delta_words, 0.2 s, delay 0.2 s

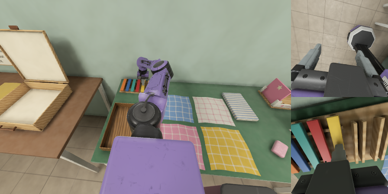R -20 641 741, 0 100 0, 100 0 -8, 0. L -253 335 -533, 0 100 0, 7 0 100, 94. Base. Head -86 48. Camera 687, 0 74 67, 100 0 0

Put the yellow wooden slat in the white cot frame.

R left 2 near 13 open 32 L right 0 B500500500
